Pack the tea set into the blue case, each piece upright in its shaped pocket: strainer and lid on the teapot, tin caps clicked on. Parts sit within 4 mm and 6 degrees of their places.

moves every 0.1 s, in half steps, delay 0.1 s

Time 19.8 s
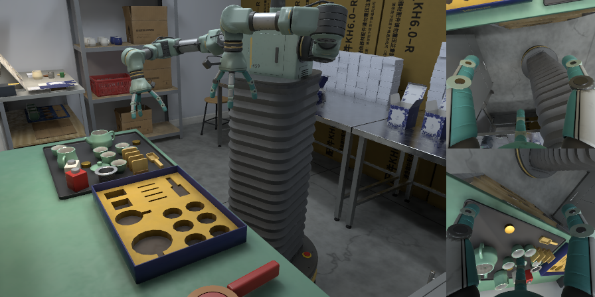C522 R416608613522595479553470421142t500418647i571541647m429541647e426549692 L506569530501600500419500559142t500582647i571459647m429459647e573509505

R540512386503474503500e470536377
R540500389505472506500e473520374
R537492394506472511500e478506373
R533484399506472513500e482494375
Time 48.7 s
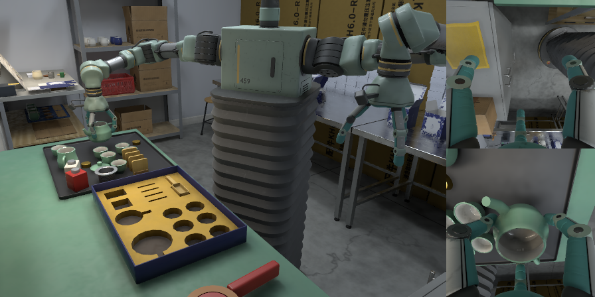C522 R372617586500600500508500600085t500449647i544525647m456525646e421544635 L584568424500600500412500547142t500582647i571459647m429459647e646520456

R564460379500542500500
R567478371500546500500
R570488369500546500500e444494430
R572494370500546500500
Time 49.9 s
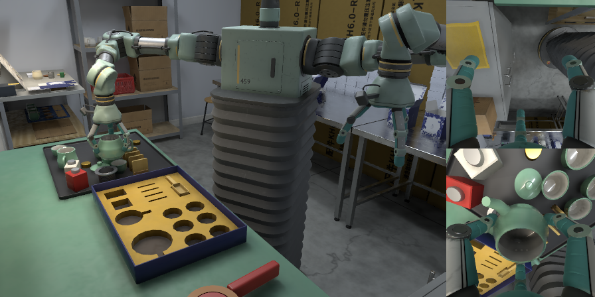C522 R404611523500600501575499566085t500449647i544525647m456525646e398533593 L584569424500600500412500547142t500582647i571459647m429459647e646520456

R572496370497548500500
R572496370497546500500
R569496370500546500500
R569496370500546500500
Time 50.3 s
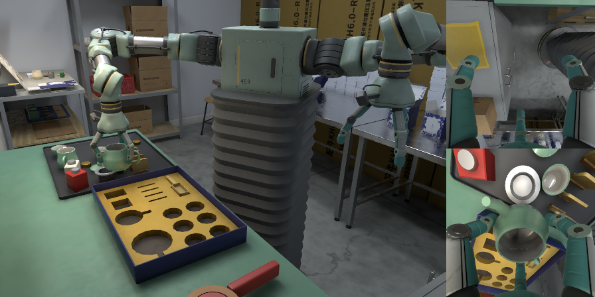C522 R414610504500600500588500547085t500449647i544525647m456525646e395529568 L584569424500600500412500547142t500582647i571459647m429459647e646520456

R569498370499548498500
R572498370497548500500e539506356
R572496370497548500500e547512359
R569496370498546501500e557514362
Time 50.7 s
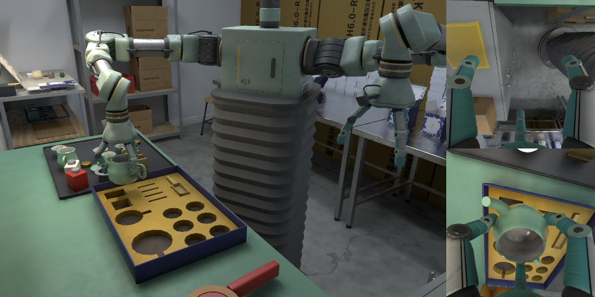C522 R426611480500600500598500519085t500449647i544525647m456525646e399530544 L584569424500600500412500547142t500582647i571459647m429459647e646520456

R569496370500546500500e565518368
R570498372500546500500e574520371
R570496372497546500500e581518378
R569496370497546500500
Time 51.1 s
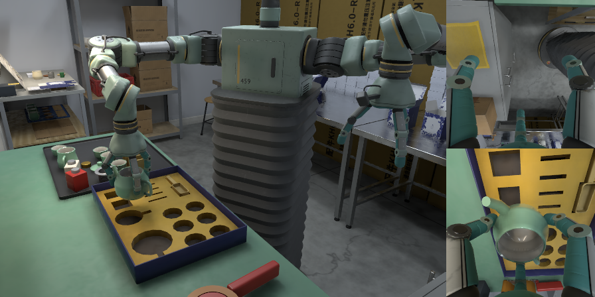C522 R438611458500600501600500493085t500449647i544525647m456525646e409532522 L584569424500600500412500547142t500582647i571459647m429459647e646520456

R567498371497548500500
R567506374498546501500
R565514378498544501500
R556522399498538501500
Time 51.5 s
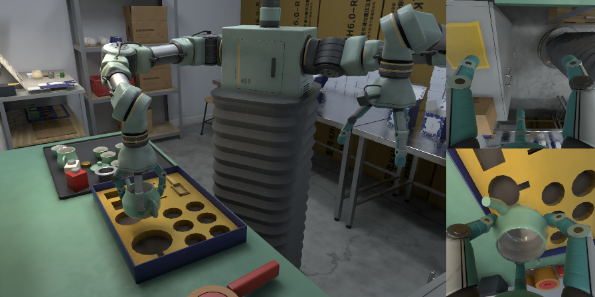C522 R449611436500600501594500467085t500449647i544525647m456525646e424536504 L584569424500600500412500547142t500582647i571459647m429459647e646520456

R541530427497528500500
R522526458497516500500
R507518484497508500500
hold
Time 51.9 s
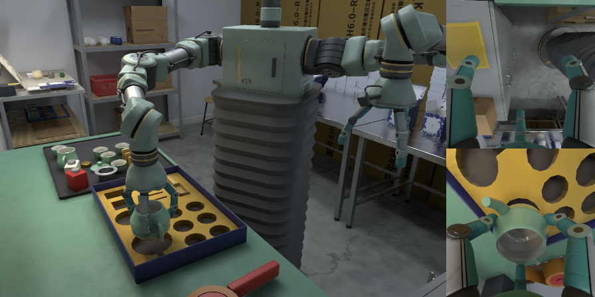C522 R455616424500600501588500453085t500449647i544525647m456525646e440541492 L584569424500600500412500547142t500582647i571459647m429459647e646520456

hold
hold
R501496504
R501498504
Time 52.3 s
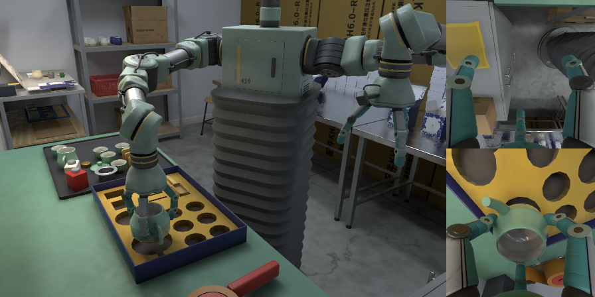C522 R455617423500600500588500452085t500449647i544525647m456525646e441542491 L584569424500600500412500547142t500582647i571459647m429459647e646520456

R500512503m523489496
R498528504500502500500
R498542504
R498546504
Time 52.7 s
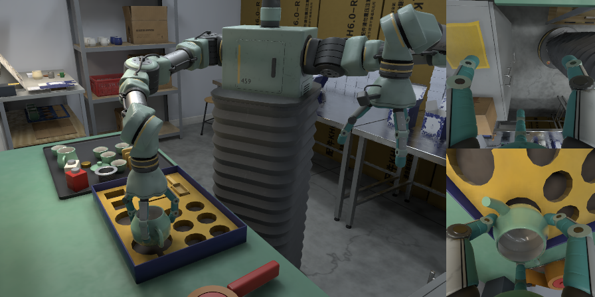C522 R455620423500600500587500451085t500449647i544525647m456525646e442544491 L584569424500600500412500547142t500582647i571459647m429459647e646520456

R501542504
R501534504
R499520506
R499508506
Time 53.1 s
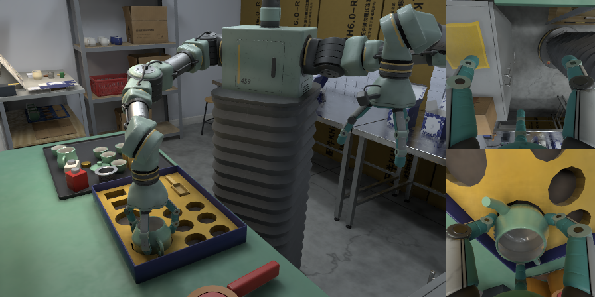C522 R455628423500600500587500451085t500449647i544526647m456525646e444549491 L584569424500600500412500547142t500582647i571459647m429459647e646520456

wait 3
R499500506t500508499i488493499m511494499
Rt500499500i500500501m500500501
Rt500498500i501501500m499501500
Rt500497500i502501500m498501500
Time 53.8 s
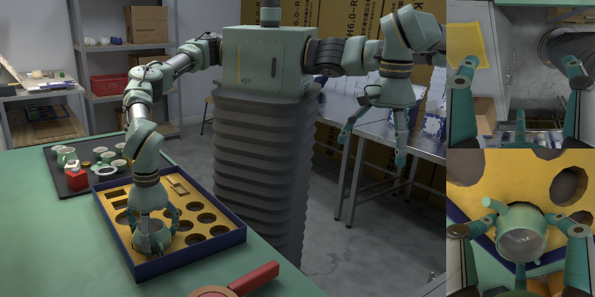C522 R455628423500600500587500451088t500448646i545526647m455526647e445550491 L584569424500600500412500547142t500582647i571459647m429459647e646520456

Rt500497500i503502500m497502500
Rt500495500i505503500m496502500
Ri503502500
hold
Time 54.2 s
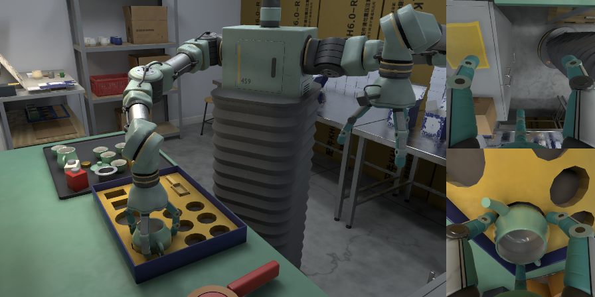C522 R455629423500600500587500451096t500444647i549528647m451528647e445550491 L584569424500600500412500547142t500582647i571459647m429459647e646520456

R498482504
R498456504
R495426512500502500500
R485404528
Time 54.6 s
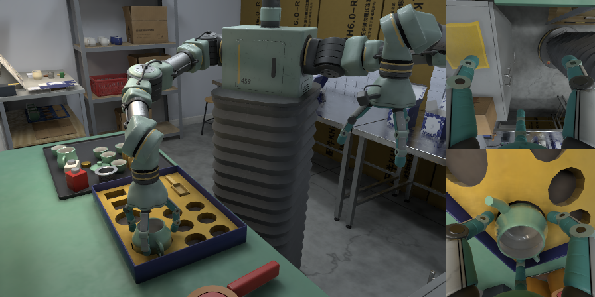C522 R455625423500600500587500451099t500442647i550529647m450529647e444549491 L584569424500600500412500547142t500582647i571459647m429459647e646520456

R468408555500502500500
R448428588500504500500
R433454613
R426476627500504500500
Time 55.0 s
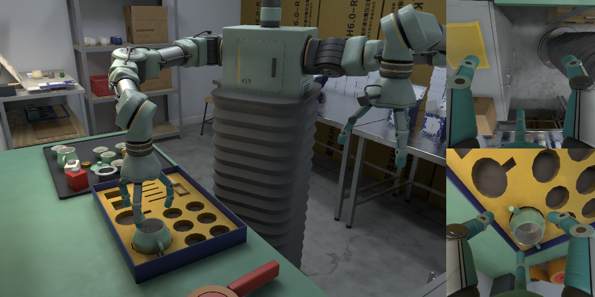C522 R450612432499600500586500450099t500442647i550529647m450529647e432538497 L584569424500600500412500547142t500582647i571459647m429459647e646520456

R423488632502504499500
R423496632502504499500
R424498631502506499500
R424498631
